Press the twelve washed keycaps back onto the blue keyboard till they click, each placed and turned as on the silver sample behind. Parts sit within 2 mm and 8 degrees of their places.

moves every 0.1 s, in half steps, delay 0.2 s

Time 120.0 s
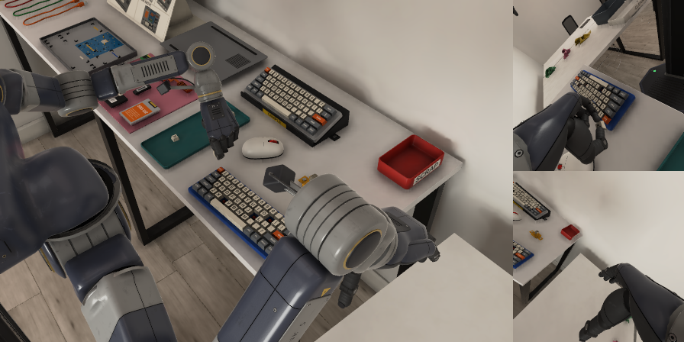C546 R529641337500600500574500567096t515488623i521606624m504606625r487607622l472604602e474649286 L467717469500600500460499592003t518467607i519442608m506455563r490457556l478458551e387674480

L572500387499474497500e547506468
L569502390498476499500
L562512402500478500500
L554522419501480498500
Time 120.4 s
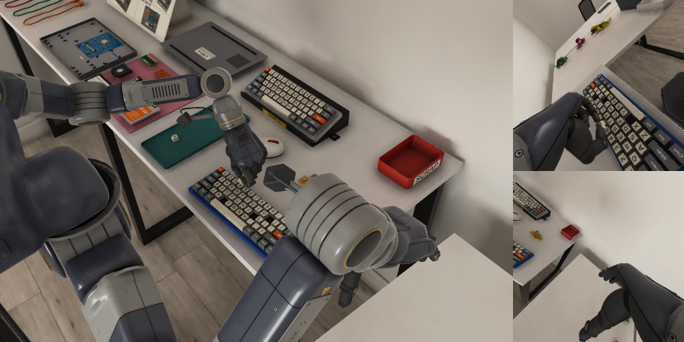C546 R529641337500600500574500567096t515488623i521606624m504606625r487607622l472604602e474649286 L484717445500600500443500582003t518467607i519442608m506455563r490457556l478458551e398675473

L536526446501486498500
L516522472
L504512491501498498500
hold
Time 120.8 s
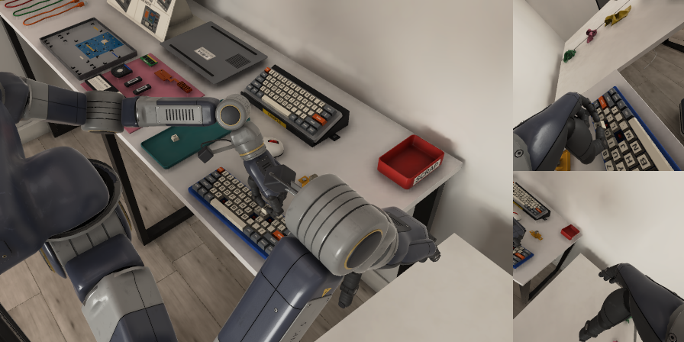C546 R529641337500600500574500567096t515488623i521606624m504606625r487607622l472604602e474649286 L494721429499600500434499575003t518467607i519442608m506455563r490457556l478458551e404676466

L497500501
hold
L497502501t500494497i501505498
L497510503500498500500t500495497
